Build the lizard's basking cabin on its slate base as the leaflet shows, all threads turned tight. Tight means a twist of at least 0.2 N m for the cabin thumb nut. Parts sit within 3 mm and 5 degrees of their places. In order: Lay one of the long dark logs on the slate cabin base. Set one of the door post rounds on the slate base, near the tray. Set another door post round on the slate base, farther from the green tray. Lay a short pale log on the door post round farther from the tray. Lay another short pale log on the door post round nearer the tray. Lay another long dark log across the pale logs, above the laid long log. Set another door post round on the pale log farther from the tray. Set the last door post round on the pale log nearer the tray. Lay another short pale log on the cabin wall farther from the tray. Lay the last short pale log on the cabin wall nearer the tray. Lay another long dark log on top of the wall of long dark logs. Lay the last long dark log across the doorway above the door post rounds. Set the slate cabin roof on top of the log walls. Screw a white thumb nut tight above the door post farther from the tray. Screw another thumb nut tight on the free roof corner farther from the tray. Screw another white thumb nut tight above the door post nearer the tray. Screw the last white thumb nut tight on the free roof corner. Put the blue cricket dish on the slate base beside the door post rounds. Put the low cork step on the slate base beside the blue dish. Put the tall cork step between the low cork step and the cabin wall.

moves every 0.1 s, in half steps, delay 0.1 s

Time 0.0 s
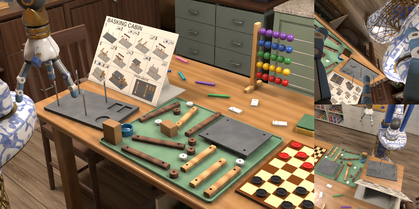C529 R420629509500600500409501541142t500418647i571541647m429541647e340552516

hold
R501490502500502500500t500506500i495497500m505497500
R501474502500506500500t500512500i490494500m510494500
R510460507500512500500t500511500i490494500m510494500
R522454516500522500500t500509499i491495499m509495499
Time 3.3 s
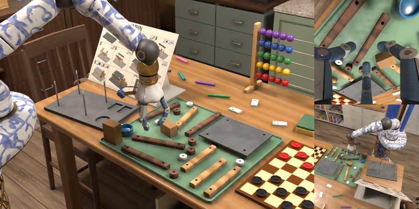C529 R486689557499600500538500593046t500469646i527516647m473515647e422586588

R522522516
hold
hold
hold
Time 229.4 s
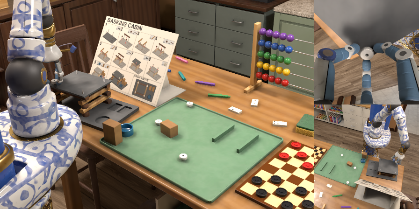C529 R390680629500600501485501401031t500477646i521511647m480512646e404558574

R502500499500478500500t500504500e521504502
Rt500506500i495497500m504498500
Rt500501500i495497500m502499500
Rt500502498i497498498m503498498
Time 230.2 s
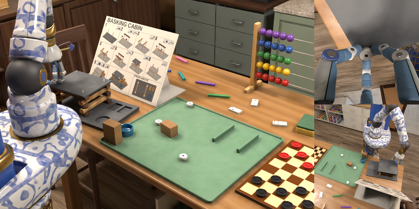C529 R390680629500600500504500400021t500481646i515509646m483509646e408559575

R500498500501582502500
R500498500501604502500t500506497i491495495m508494496
R500498500500614500500t500507497i489495495m509493496
R500498500499616498500t500508497m510493495
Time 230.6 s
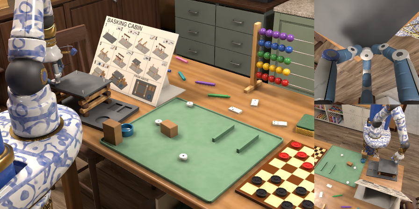C529 R390680629499600501445500417021t500482646i516509646m484510646e405558574

R500498500500616500500i488495495m509493495e463498497
R500498500500616500500
R500498500500616500500
R501498502500616500500
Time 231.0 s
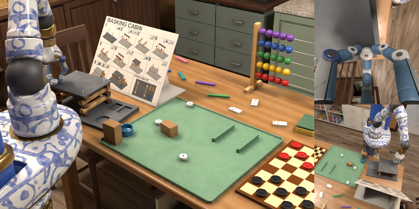C529 R390680629500600500401500486021t500482646i516509647m484510646e398558574

R501498502500616500500
R500498500500616500500
R500498500500616500500e462502496
R500498500500616500500
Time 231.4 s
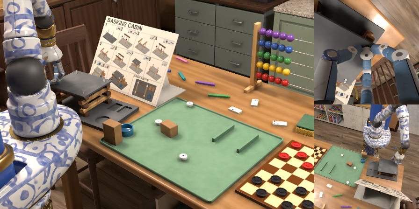C529 R390680629500600500423500564021t500482647i516509647m485510646e392558573

R500498500500616500500
R500498500500616500500
R500498500500616500500
R500498500500616500500
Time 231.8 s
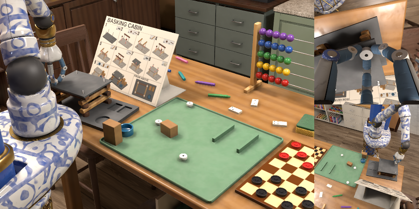C529 R390680629500600500497500600021t500482647i516508647m484510646e385559573

R500498500500616500500t500508496i488496494m509492495e460510497
R502498499500616500500
R500498500500616500500
R502498499500616500500
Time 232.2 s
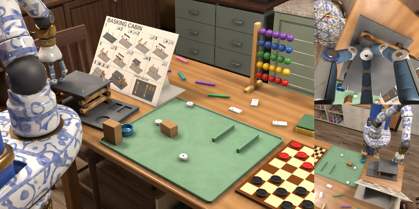C529 R390680629500600500573500568021t500482646i515509646m484509646e377561572

R502498499500616500500
R500498500500614500500e458518497
R500498500499616498500
R500498500499616498500
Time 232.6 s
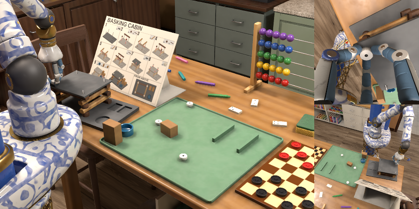C529 R391680629500600500600500490021t500481646i515509646m484509646e369564572

R500498500502616499500
R500498500502616499500
R500498500500616500500
R500498500500616500500e456532498
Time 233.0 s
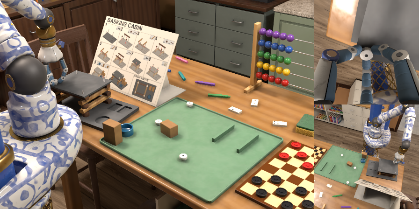C529 R391680629500600500559500419021t500482646i515509646m484509646e361569571

R500498500500614500500
R500498500500612500500t500506498i492496496m508494496
R500498500500596500500t500502499i497499499m503498499
R500498500500574500500t500499500i500501500m499500500
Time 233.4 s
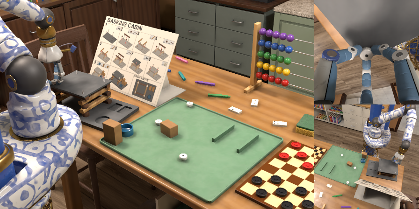C529 R391680629500600500481500402021t500482646i515510646m484510647e353575571

R500498500500538500500t500498500i500501500m498500500
R500498500500504500500t500498500i501501500m498500500
R500500500499470498500t500497500m498501500
R500500500499442498500t500498500i501501499m498501500e511488502
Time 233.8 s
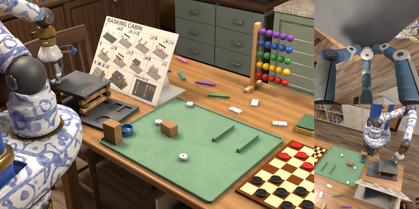C529 R391680629500600500462500408026t500479646i517511647m482510647e350577571

R500500500500414500500
R502498499500394500500
R502498499500386500500i501500500
R500498500500384500500i502500500e537474500
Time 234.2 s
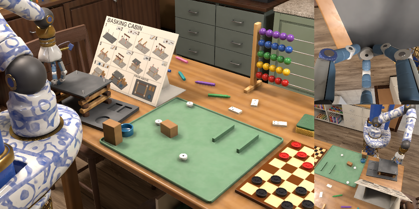C529 R391680629501600500535500406029t500478646i518511646m480511647e357571571

R500500500500382500500t500499500
R500500500500382500500m500501500
R500498500500384500500
R500498500500386500500
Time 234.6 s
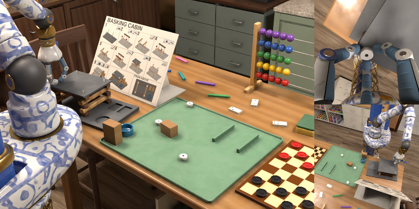C529 R391680629501600500590500456030t500477646i520511646m480512647e363567571

R500500500500386500500e535482504
R502500499498386501500
R502500499498384501500
R501498502500382500500
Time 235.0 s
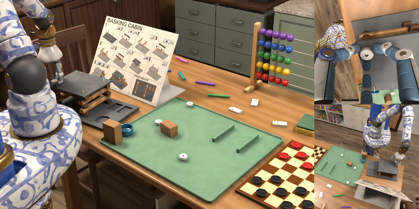C529 R390680629500600500593500537030t500477646i520511646m480512647e371563572

R500498500500384500500
R500498500500384500500e533490501
R500500500498384501500
R500500500498384501500
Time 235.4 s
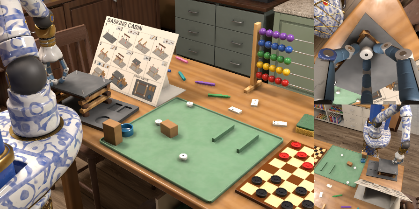C529 R391680629501600501533499594030t500477646i520511646m480512647e379560572

R500500500500386500500
R500500500500384500500
R500498500500384500500
R500498500500384500500e528496501
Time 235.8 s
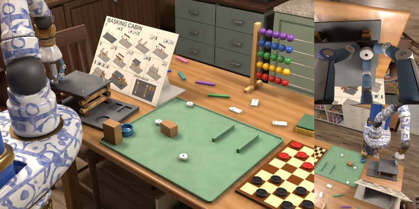C529 R390680629500600500451500587030t500477646i520511646m480512647e387559573

R502500499500384500500
R500500500500384500500
R500500500500384500500
R500498500500384500500
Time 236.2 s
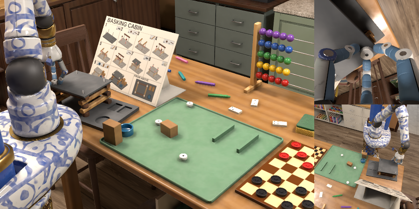C529 R390680629500600501402500521030t500477646i520511646m480512647e393558573

R500498500500384500500
R500500500500384500500e525502504
R500500500500384500500
R499500498500384500500
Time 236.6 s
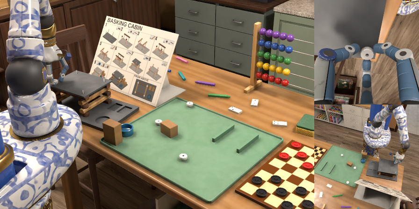C529 R390680629500600501419500441030t500477646i520511646m480512647e400558574

R502500499500384500500
R500500500500388500500
R500500500500406500500
R500500500500426500500t500502500i498499500m503498499
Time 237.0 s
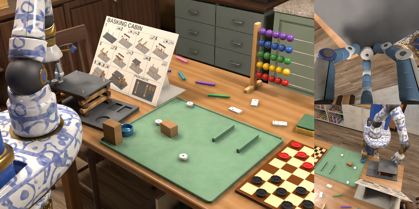C529 R390680629500600501488501401030t500477646i520511646m480512647e407559575

R500500500500454500500t500505500i496498500m505497499e527506503
R500498500500478500500m504497500
Rt500505500i496498500m504498500
Rt500505500i501500500m499500500
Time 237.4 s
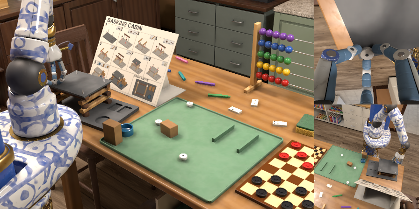C529 R390680629500600501518501402024t500481647i517510647m483510647e411560575

R502500499500500500500t500503499i496498498m504498498
Rt500505497i492495496m508495496
R502500499500504500500t500506496i491494495m510494495
R500500500500526500500t500512494i485491492m516491491
R500500500500552500500t500518491i479488487m523488486
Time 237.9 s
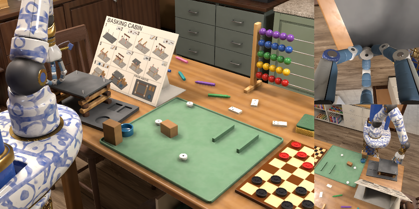C529 R390680629500600501517501401021t500482646i516509646m483509646e412560575

R500498500500580500500t500518491
R502498499500600500500t500519490i477488486m523486485
R502498499500608500500t500521488i474487483m525484482
R500498500500612500500t500523486i471485480m528482479
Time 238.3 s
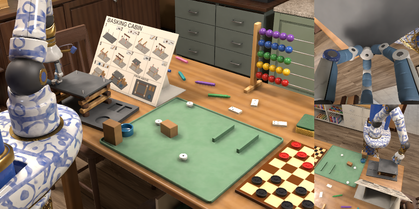C529 R390680629500600501456500410019t500483646i516508645m485510646e406559575

R500498500500612500500t500524486i470484479m529482478
R499498498500612500500
R499498498500612500500
R500498500500610500500
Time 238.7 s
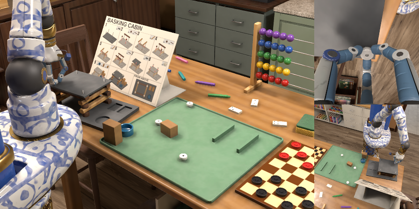C529 R390680629500600501408500461019t500483646i516508645m485509646e402558574

R500498500500600500500
R500498500500586500500
R500498500500576500500i469486479m528481478
R500498500500562500500t500521488i471488481m525482481
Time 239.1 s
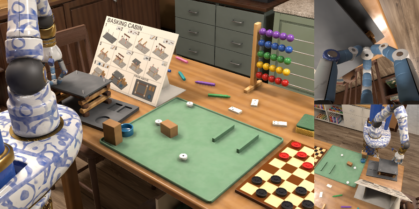C529 R391680629500600501405500532019t500483646i516508645m486510646e397558574

R500498500500538500500t500516491i477491487m519485487
hold
Rt500518490i475491485m521484485
R500498500t500521489i472489483m524482483
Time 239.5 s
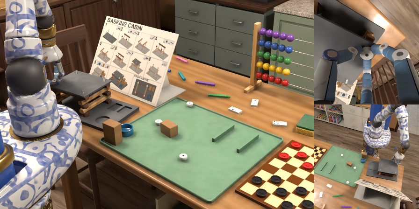C529 R390680629500600500419500559019t500483646i516508646m486510646e394558573

R500498500500508500500t500524485i469487478m528480478
R500498500500546500500e480500497
R500498500500586500500t500524486
R500498500500608500500
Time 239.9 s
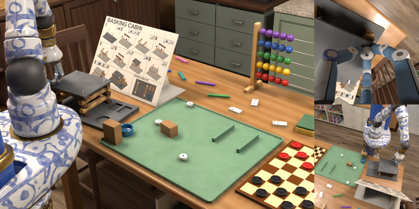C529 R391680629500600500427500569019t500483645i516508645m486509646e393558573

R500498500500606500500t500519490i474491485m522483484
R498498501500568500500t500516492i476492487m519484487
R498498501500526500500t500518491i474492486m519482486
Rt500521489i471491483m522481483
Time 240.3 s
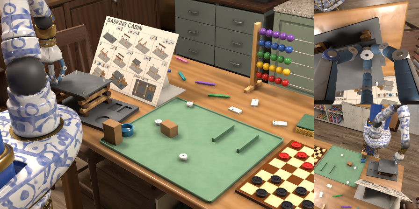C529 R391680629500600500485500599019t500483646i516507646m486510646e388559573

Rt500524486i468490479m525479479
R500498500500508500500t500525485i467489478m526478478
R500498500500546500500
R500498500500586500500i467490478
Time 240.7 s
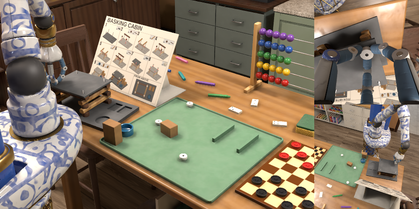C529 R391680629500600500490500599019t500483646i516507646m486510645e387559573

R498498501500608500500
R498498501500606500500e462506496
R498496501502570499500i466491478m524476479
R498498501502528499500
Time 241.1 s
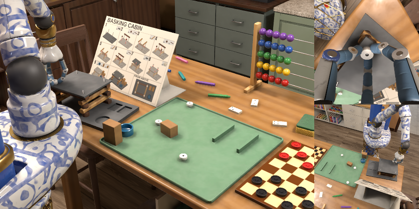C529 R391680629500600500554500584019t500483646i518506646m488511645e382560573

R500498503i464494478m522473479
R501498502500502500500m523472477
R501498502500506500500
R502498499500524500500i466496479m523471477
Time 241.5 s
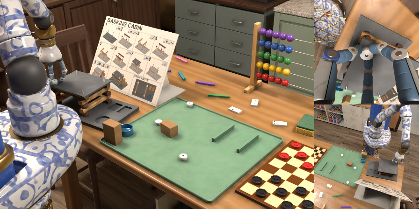C529 R390680629500600500564500577018t500483646i516505645m487512646e380560572

R502498499500540500500
R502498499500532500500t501524485i466498479m522469476
R502498499500516500500
Rt501524486i465501480m521466476
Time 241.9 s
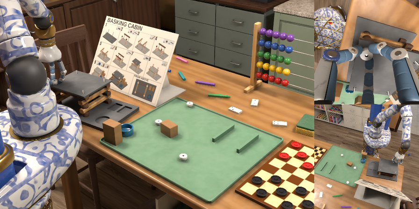C529 R390680629500600500577500563018t500483645i516503645m488514646e378560572

hold
R502498499500506500500t501524486i465502480m520465476
R502498499500524500500
R502498499500542500500t501524486i465503480m520464475
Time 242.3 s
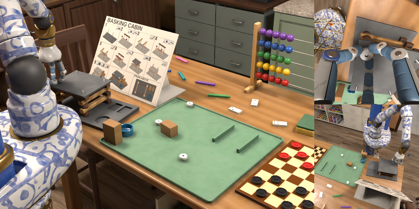C529 R390680629500600500579500561018t500483645i516503645m488514646e378561572

R502498499500534500500t501524486i465504480m519464475
Rt501524486m519463475
R503498498501506502500t502524486i465505481
Rt502524486
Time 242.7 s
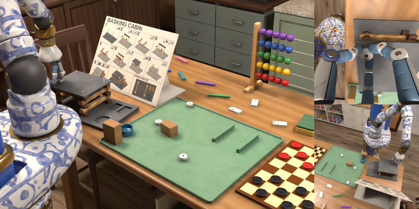C529 R390680629500600500589500545018t500483645i516504645m487514646e377561572

R502498499500502500500t502524486i464505480
Rt502524486
Rt502524486
Rt502524486
